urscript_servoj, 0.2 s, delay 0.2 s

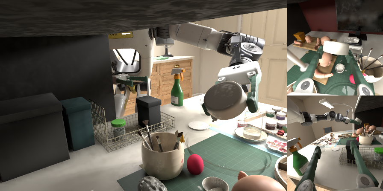R joints 69 16 -114 128 53 -26 -170, 327 164 183, 47 88 0, 88 -47 0, 106. L joints 84 60 -48 76 -26 5 51, 833 494 228, 87 -35 -34, -45 -85 -27, 82. Torso joints 366. Camera 1275 395 377, -94 -21 -27, -20 98 -5
servoj([1.2087, 0.2814, -1.9905, 2.2275, 0.9322, -0.4563, -2.9698]) # right
rq_move(36) # right
servoj([1.4686, 1.0552, -0.8325, 1.3236, -0.4540, 0.0901, 0.8844]) # left
rq_move(86) # left
set_torso([0.366])

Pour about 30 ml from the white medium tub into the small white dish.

servoj([1.2058, 0.2827, -1.9919, 2.2327, 0.9354, -0.4541, -2.9781]) # right
servoj([1.4172, 1.0427, -0.8488, 1.3130, -0.3817, 0.0982, 0.8644]) # left
rq_move(112) # left
